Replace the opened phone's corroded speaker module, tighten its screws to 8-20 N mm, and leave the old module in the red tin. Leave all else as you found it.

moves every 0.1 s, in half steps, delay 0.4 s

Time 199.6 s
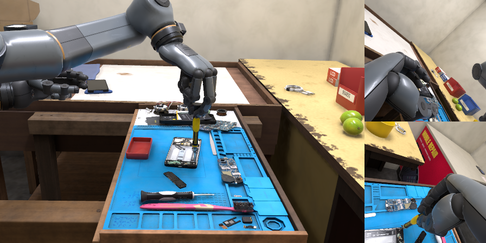C521 R512553411504600493570492429004t516535623i524555625m506556624r486543556e427515370 L445546435600505495495506400042t517483624i526424624m506425624r487459566e388468438

R498502501500498500500
R498504501
R502504499
hold
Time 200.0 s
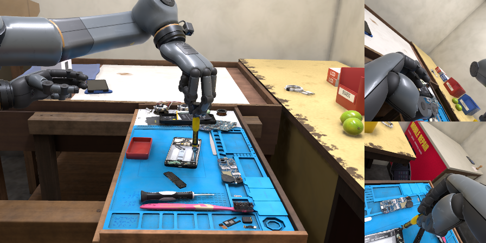C521 R512552411503600492567492426004t516535623i524555625m506556624r486543556e427515371 L445546435600505495495506400042t517483624i526424624m506425624r487459566e388468438

hold
hold
hold
R500502500
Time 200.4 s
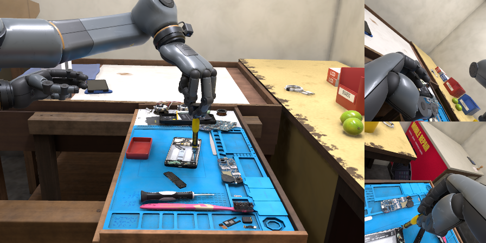C521 R512553411503600492567492427004t516535623i524555625m506556624r486543556e427515370 L445546435600505495495506400042t517483624i526424624m506425624r487459566e388468438

R500504500
R500506500
R500508500
hold
hold
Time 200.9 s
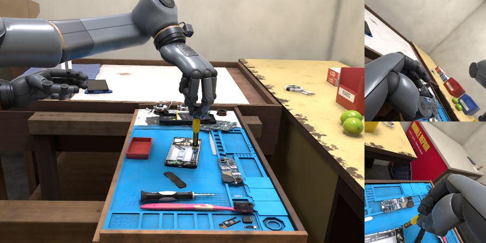C521 R512553411503600492568492427004t516535623i524555625m506556624r486543556e427515370 L445546435600505495495506400042t517483624i526424624m506425624r487459566e388468438

R500506500
hold
R500506500500496500500
R498506501500474503500
R498506501500450503500e519562427
R499504496500438500500
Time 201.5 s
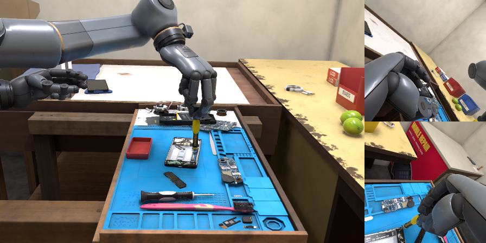C521 R512554411504600492568492427004t516535623i524555625m506555624r486543556e427515371 L445546435600505495495506400042t517483624i526424624m506425624r487459566e388468438

R501504494500426500500e510564410
R500504497500406500500
R499504498500392500500
R496506495500386500500e505522394
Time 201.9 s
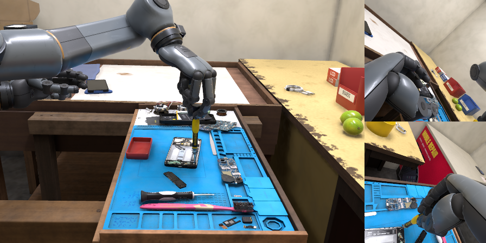C521 R511554412505600493583492445004t517535623i524555625m506555624r486543556e430525358 L445546435600505495495506400042t517483624i526424624m506425624r487459566e388468438

R498506494500386500500
R498506494500386500500
R499506493500388500500
R501506492500392503500
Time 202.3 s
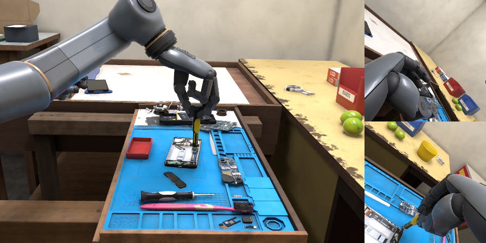C521 R511554412508600498599492512004t517535623i524555625m506555624r486543556e432534337 L445546435600505495495506400042t517483624i526424624m506425624r487459566e388468438

R502506493501400502500
R502506496501416502500
R500506497500428500500
R500504497500436500500
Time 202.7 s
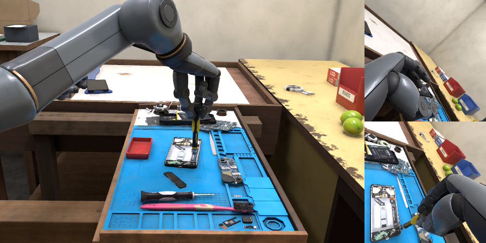C521 R511554410507600504558493581004t517535623i524555625m506555624r486543556e434529328 L444546435600505495495506400042t517483624i526424624m506425624r487459566e388468438

R499504498501456502500
hold
hold
hold
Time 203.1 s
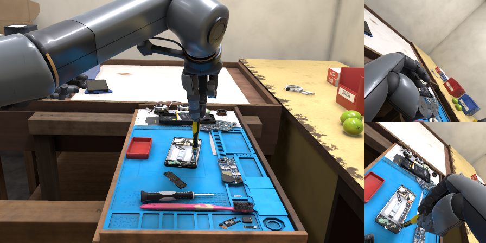C521 R511554410504600507502493600004t517535623i524555625m506555624r486543556e437518340 L445546435600505495495506400042t517483624i526424624m506425624r487459566e388468438

R500498497
R500490500500504500500
R500490500500528500500t501509497i500496498m500496498
R500494500499552498500t501507498i500496499m500497499
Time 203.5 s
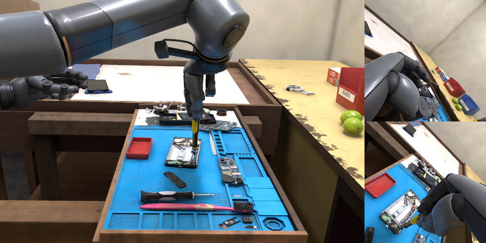C521 R511554410502600508489492599004t517535623i524555625m506555624r486543556e437514344 L445546435600505495495506400042t517483624i526424624m506425624r487459566e388468438

R496500501500564500500t501508498e484564438
R497500502500576500500t501509497m500495498
R499500506502594499500t501510497i500494498e480556468
R499498506502606499500t501511496m500494497
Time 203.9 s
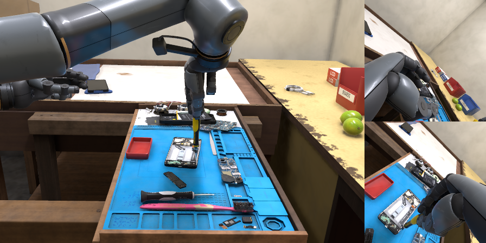C521 R511553410503600507503493600004t517535623i524555624m506556624r486543556e436521335 L445546435600505495495506400042t517483624i526424624m506425624r487459566e388468438

R498498507503610500500
R501498504502612499500
R502500506500612500500
R504500505500614500500
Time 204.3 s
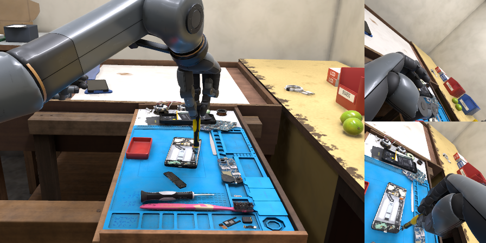C521 R511553410507600504560493580004t517535623i524555625m506556624r486543556e432532328 L445546435600505495495506400042t517483624i526424624m506425624r487459566e388468438

R504500505500614500500
R501500504497602500500
R500498503497584500500e490442597
R498500501498570501500e492430583
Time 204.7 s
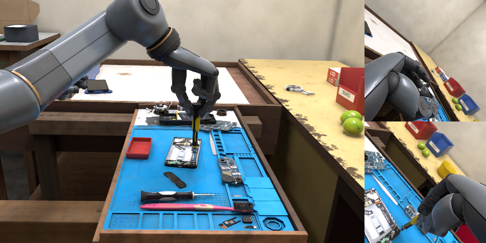C521 R511552410508600499599493510004t517535623i524555625m506556624r486543556e431533342 L445546435600505495495506400042t517483624i526424624m506425624r487459566e388468438

R500498500498562501500e483420582
R500496497498538501500
R500496497500514500500
R499500498500502500500t501508497i500495498m500495498
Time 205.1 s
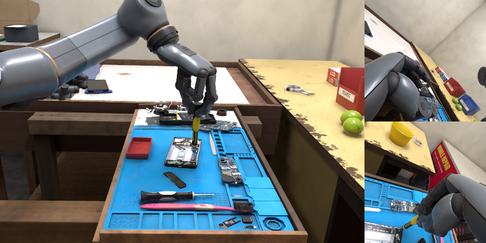C521 R512553411505600494583492444004t517535623i524555625m506556624r486543556e429522363 L445546435600505495495506400042t517483624i526424624m506425624r487459566e388468438

Rt501506498i500496498m500496498
R500500500t501507498
R501502502
R503504500i500496499m500497499
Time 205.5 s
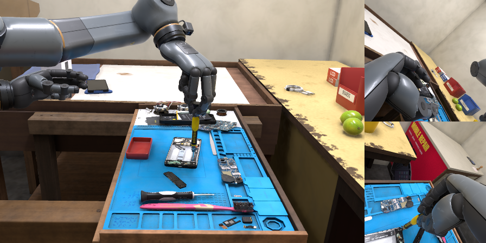C521 R511552411503600492567492426004t517535623i524555625m506556624r486543556e427515370 L445546435600505495495506400042t517483624i526424624m506425624r487459566e388468438

hold
R502502499
R500500500
hold
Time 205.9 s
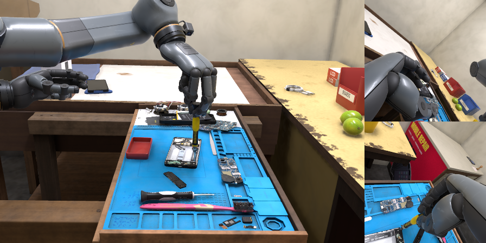C521 R512553411503600492567492427004t517535623i524555624m506555624r486543556e427515371 L445546435600505495495506400042t517483624i526424624m506425624r487459566e388468438

hold
hold
R499500498
R499502498
hold
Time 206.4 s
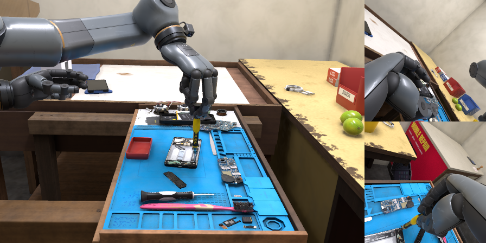C521 R512553411503600492567492427004t517535623i524555625m506556624r486543556e427515371 L445546435600505495495506400042t517483624i526424624m506425624r487459566e388468438

hold
hold
hold
R500502500
R500504500
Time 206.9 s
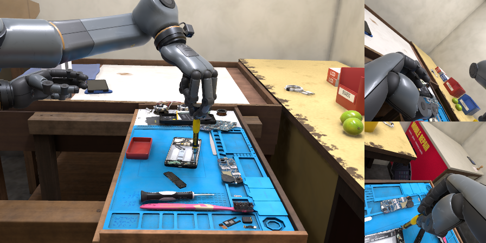C521 R512553410503600492567492427004t517535623i524555625m506556624r486543556e427515370 L445546435600505495495506400042t517483624i526424624m506425624r487459566e388468438

R498506501
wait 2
Rt501509497i500495498m500495497
Rt501510497i500494498
R500506500500496500500t501511497
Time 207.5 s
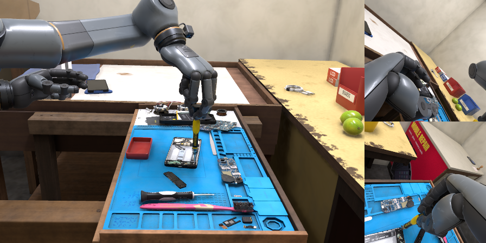C521 R512554411503600492567492427004t517535623i524555625m506556624r486543556e427516371 L445546435600505495495506400042t517483624i526424624m506425624r487459566e388468438

R500506500500472500500m500495498e515542455
R500506500501448502500e515570429
R501504494500436500500
R502504496500422500500
R500504500500404500500
R499504498498390501500
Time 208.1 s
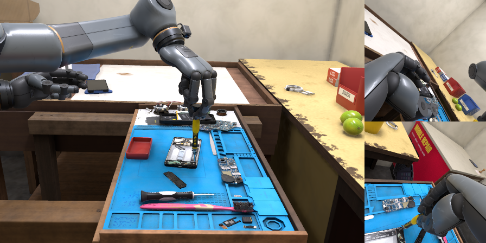C521 R512554411504600493577492437004t517535623i524555625m506555624r486543556e429523363 L444546435600505495495506400042t517483624i526424624m506425624r487459566e388468438

R498504497500386500500
R498506497500386500500
R499506496500386500500
R498506494500388500500
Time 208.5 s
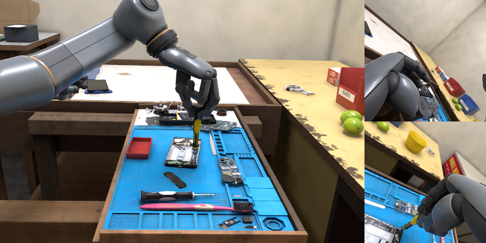C521 R512554411508600496599492494004t517535623i524555625m506556624r486543556e431533342 L445546435600505495495506400042t517483624i526424624m506425624r487459566e388468438

R499506493501390502500
R501506494501400502500
R499506496500416500500
R500506497500428500500
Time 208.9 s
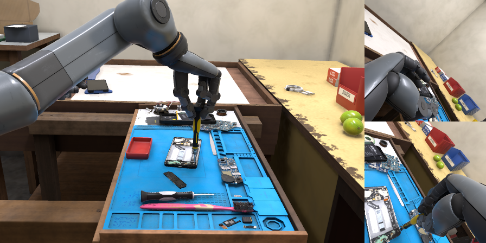C521 R511554411508600502571493570004t517535623i524555625m506556624r486543556e432532330 L444546435600505495495506400042t517483624i526424624m506425624r487459566e388468438

R500504497501438502500
R497504500501462502500
hold
hold
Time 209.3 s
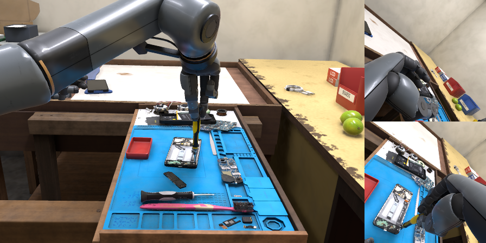C521 R511554410504600507512493599004t517535623i524555625m506556624r486543556e436521338 L445546435600505495495506400042t517483624i526424624m506425624r487459566e388468438

hold
R502502499
R500500500
R496500501
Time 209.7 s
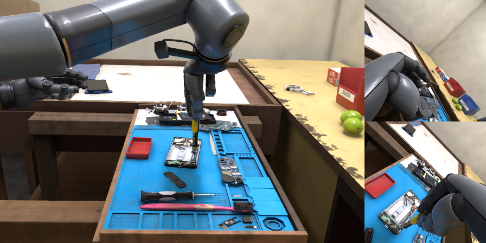C521 R511554410502600509489492599004t517535623i524555625m506556624r486543556e437515344 L445546435600505495495506400042t517483624i526424624m506425624r487459566e388468438

R490500500t500506498i500496498m500496498 L503500498
R487498500 L513504484
R486498501 L526510469
R491492502i500496499 L541516452
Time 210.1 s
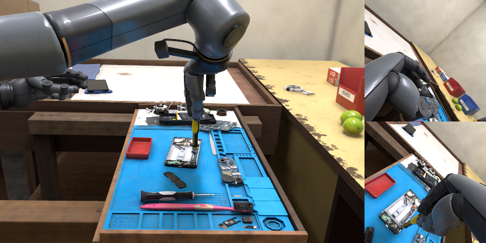C521 R510554410502600508489492599004t517535623i524555625m506556624r486543556e437515343 L445546435600505495495506400042t517483624i526424624m506425624r487459566e388468438

R494488499500502500500 L551518442
R483486495500518500500 L552518441
R467490490500536500500 L549518443
R456492486500548500500 L549518443
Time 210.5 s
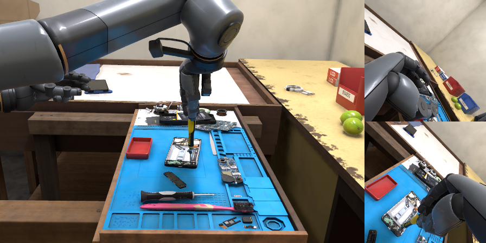C521 R508553410502600508489492599004t517535623i524555624m506556624r486543556e437519340 L449547430600505495495506400042t517483624i526424624m506425624r487459566e390472435

R450494486500554500500t501509497i500495498 L553518438e510546474
R444496488501558502500t501510497i500494498m500495498 L555518441i500501500e509550483
R442498488501560502500t501511497 L550516453e509552495
R442498488501562502500 L542510466t500499500i500500501e508548507
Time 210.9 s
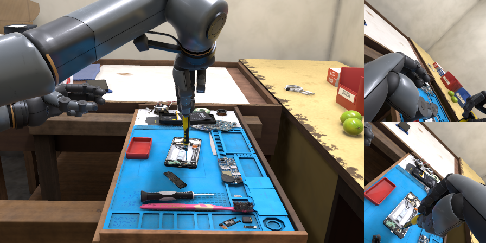C521 R503551409504600507507493599004t517535623i524555625m506556624r486543556e434528327 L460551418600505495495506400042t517483624i526424624m506425624r487459566e393480428

R444498488501562502500 L539506479t500494499i500502500m500502500r500500499e505538509
R453498489500552500500 L540504489t500499500i500501500m500499501r500500501e504536512
R475498494500528500500 L539502495t500496499i500503499m500502500r500501500e504534515
L537502499t500501500i500501500m500501500r500500501e502532516
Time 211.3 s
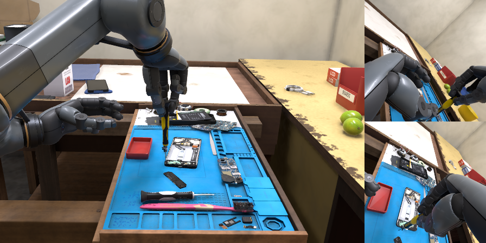C521 R492550405507600505549492587004t517535623i524555625m506556624r486543556e428536314 L472555406600505496495506400042t517483624i526424624m506425624r487459566e394491427

Rt500509497e501502502 L534502501t500498500i500501500e501530514
R501500502500500500500t500506498i500496498m500496498 L526502500t500494500i500503500m500503500r500500498e500526513
L513500500t501489498i500506499m500505499r500500497
Lt500502500i500500501m500500501r500500501
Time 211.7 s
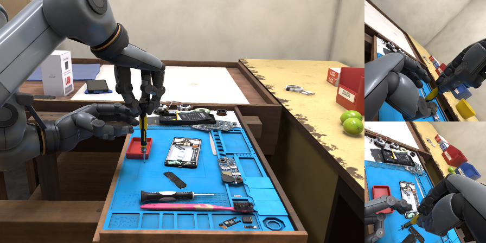C521 R484550403508600503572492569004t517535623i524555625m506556624r486543556e425539311 L480556404600505496495506400037t517479623i526426624m506425624r487460567e395499429

Rt501507498i500496499 Li500498501r500500502
Li500497500r500500502
Lm500499500
Lt500500501i500504500m500503500
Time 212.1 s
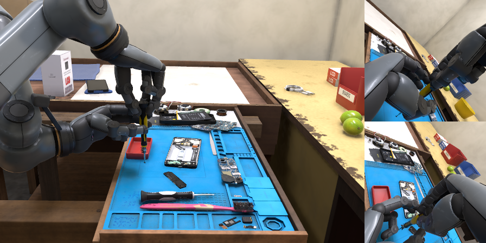C521 R485550404508600503572492569004t516535623i524555624m506556624r486543556e425540312 L485556404600505495495506400026t517472622i526430624m506429624r487460565e395502431

Lt500496500m500506499
Lt500495500i500504500
Lt500495500i499506500m500506500
Lt500496500i499506500m500505500
